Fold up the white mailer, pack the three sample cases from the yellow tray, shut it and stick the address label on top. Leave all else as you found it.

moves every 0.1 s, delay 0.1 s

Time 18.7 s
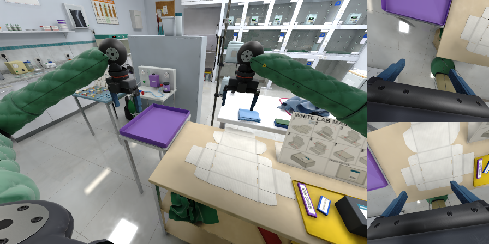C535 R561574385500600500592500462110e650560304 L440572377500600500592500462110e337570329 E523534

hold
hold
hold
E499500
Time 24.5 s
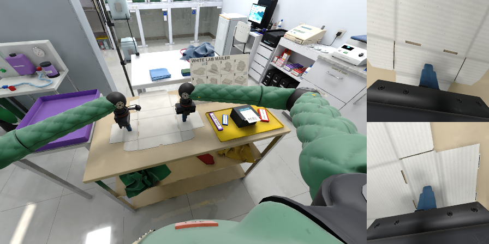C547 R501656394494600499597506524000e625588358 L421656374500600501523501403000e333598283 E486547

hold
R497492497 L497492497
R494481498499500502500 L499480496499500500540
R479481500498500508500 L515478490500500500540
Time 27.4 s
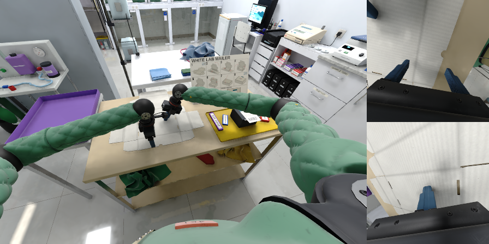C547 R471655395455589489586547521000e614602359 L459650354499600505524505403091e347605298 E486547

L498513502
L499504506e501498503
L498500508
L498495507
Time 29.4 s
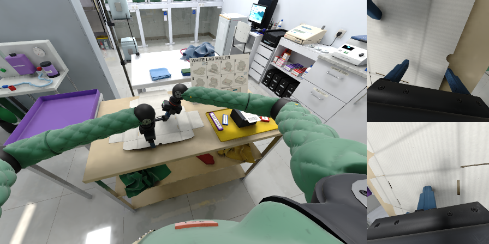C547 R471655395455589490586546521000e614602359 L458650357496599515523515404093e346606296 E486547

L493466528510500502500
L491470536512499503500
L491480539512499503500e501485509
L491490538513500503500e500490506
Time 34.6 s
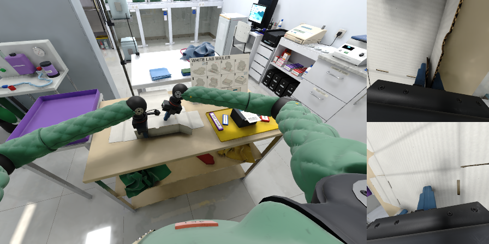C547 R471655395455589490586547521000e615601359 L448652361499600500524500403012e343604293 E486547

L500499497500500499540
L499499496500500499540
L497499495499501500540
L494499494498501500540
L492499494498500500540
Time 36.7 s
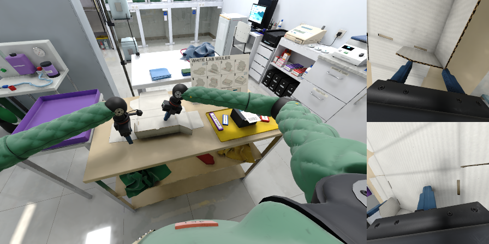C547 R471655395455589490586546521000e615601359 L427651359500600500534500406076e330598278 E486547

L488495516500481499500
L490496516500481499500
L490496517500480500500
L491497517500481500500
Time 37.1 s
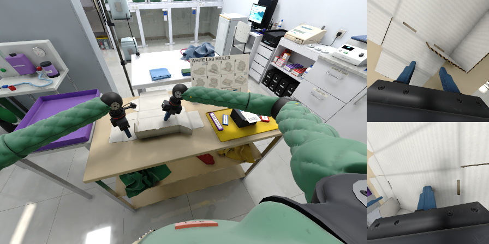C547 R471655395455589490586546521000e615601359 L422649366502600499559498419061e331599278 E486547

L492497518500481499500e505500508
L493497519499481499500
L494497519499481499500
L495497519500481500500
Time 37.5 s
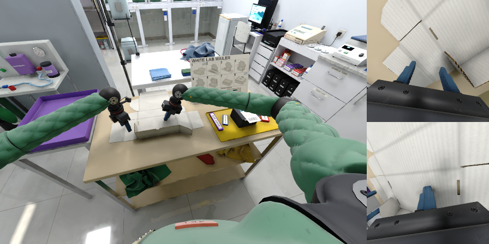C547 R471655395455589490586546521000e615601359 L418649373503600499580497439061e332599280 E486547

L496498519500481500500
L497498520500481499500
L497498520500480499500
L498498519500481499500
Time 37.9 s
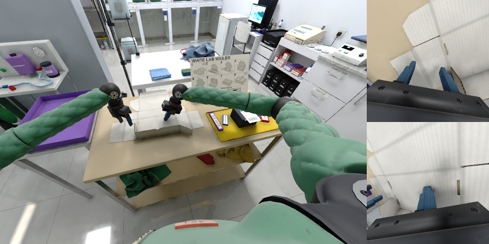C547 R471655395455589490586546521000e615601359 L416648382505600499593495464061e335601284 E486547

L498499520500481500500
L497499520500481500500
L498498520500481499500
L498498520500481499500
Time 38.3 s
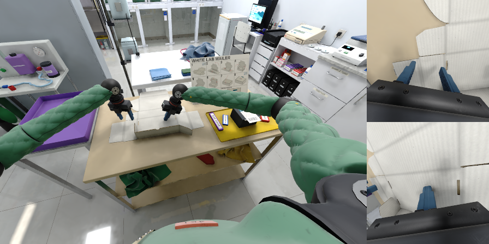C547 R471655395455589490586546521000e615601359 L415648390506600500600494492061e339603288 E486547

L498499520500481499500e511502514
L498501518500482499500
L498511511500488500500
L500522504
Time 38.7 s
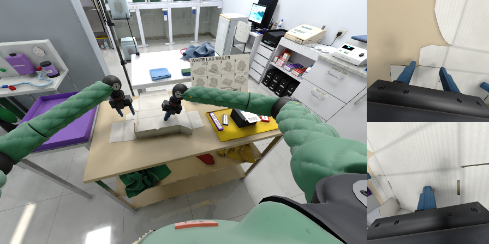C547 R471655395455589490586546521000e615601359 L414648399507600501598493519061e342603292 E486547

L502521500
L503512500
L507504501
L510500501
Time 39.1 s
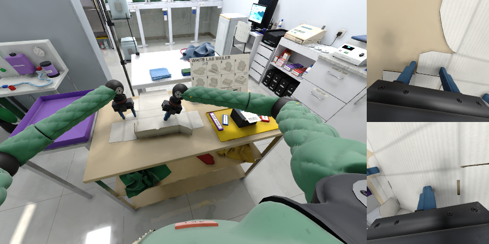C547 R471655395455589490586546521000e615601359 L414655400507600502597493523061e344607292 E486547

L508496501
L506491501
L507487501
L508485501
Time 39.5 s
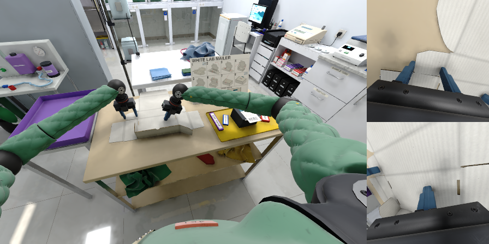C547 R472655395455589490586546521000e615601359 L416654400505600501597494524064e345607294 E486547

L509484501500500498506
L511484501
L514484502
L513485502
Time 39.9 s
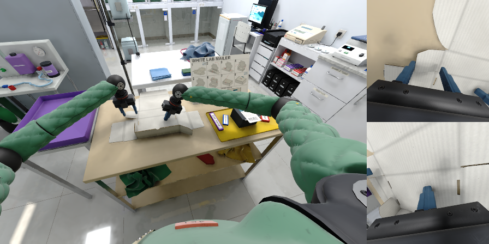C547 R471655395455589490586546521000e615601359 L417648401505600501597495524063e345604296 E486547

L499493499502501495500e496499496
L484504495502501493500
L482520495502500492500
L491530497502500492500
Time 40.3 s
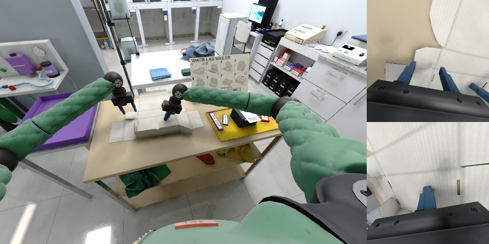C547 R471655395455589490586547521000e614601359 L416645400510599502597490523060e343603293 E486547

L503523499
L509506502
L511489502
L510478502501500499500
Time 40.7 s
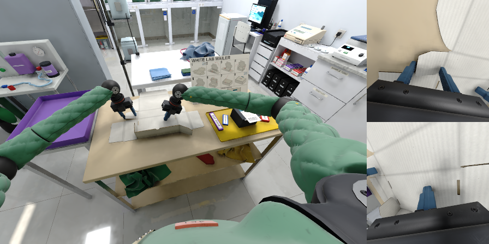C547 R471655395455589490586546521000e615601359 L416654400517598504596483523060e343608290 E486547

L518469503502500495500
L527466505502500491500
L534472507502500490500
L536481508502500490500e515505514
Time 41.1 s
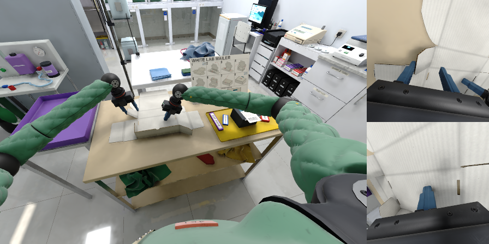C547 R471655395455589490586546521000e615601359 L423642402523597506594476523060e344607293 E486547

L536491508503500489500e515508512
L535500508503500490500e517514509
L531511507502500493500
L528518506
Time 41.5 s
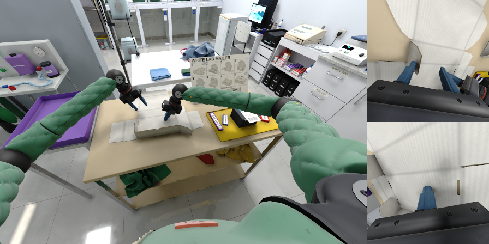C547 R471655395455589490586546521000e615601359 L438638406537592509590462522060e350610297 E486547

L520520504
L513518502
L506514501
L504510500
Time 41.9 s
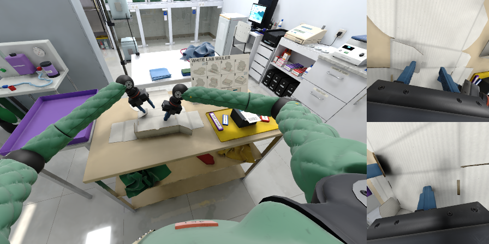C548 R471655395455589490586547521000e615601359 L446646408539591510589460521060e355616299 E486547

hold
L499498499500500501500
L491480497498500506500
L481463495497500512500
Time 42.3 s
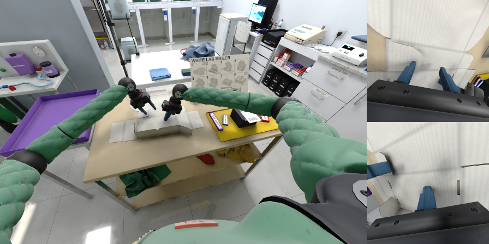C547 R471655395455589490586547521000e615601359 L447649408539592510589460521060e356617299 E486547

L470457493497500516500
L465463491496500516500e488465510
L475478493497500510500
hold
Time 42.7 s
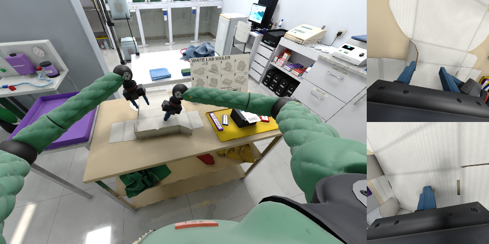C547 R471655395455588490586547521000e615601359 L437634405520598505595479523060e351604303 E486547

hold
hold
hold
hold
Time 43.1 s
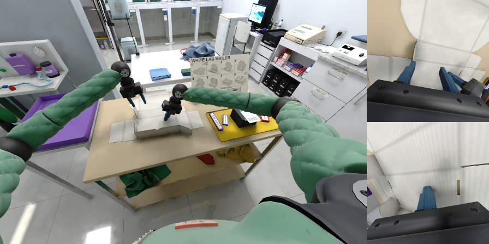C548 R471655395455589490586547521000e615601359 L434632405517598504596483523060e351602303 E486547

hold
L511497480499500502460
R499513496 L522496461499500505460
R499498496 L527499453499500506460
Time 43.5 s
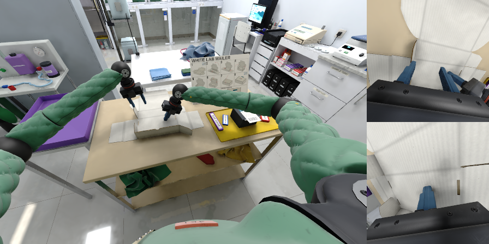C548 R471655395455589490586546521000e615601359 L436632402516599503596484523060e350602303 E486547

R502483498500500498540 L526506455499500506461
R516474512502500492540 L521521464498500505500e504511498
R533474527504500486540 L516535472498500505500e506514497
R541485536504500482540 L509540482499500504500
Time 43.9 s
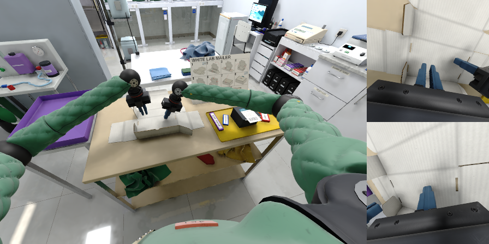C548 R474649396459591490588542522005e615596359 L447635384507600502597492523000e350605300 E486547

R543494540504500481533 L505538489
R542500541504500481500 L502529494500500501500
R539503539504500483500 L501520497
R525502524503500489500 L501512498
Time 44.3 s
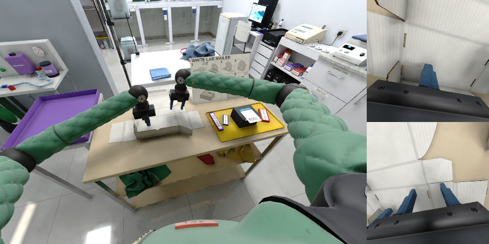C548 R491646412483599496596517523060e615586363 L449651378503600501597496523000e352611297 E486547

R510500509 L500511498
L500512497
L500513496
L500514496
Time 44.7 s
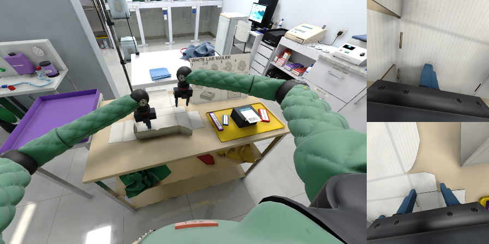C548 R497647419493600498597508524060e615583364 L450655378503600501597496523000e352613296 E486547

hold
L500515496
hold
hold
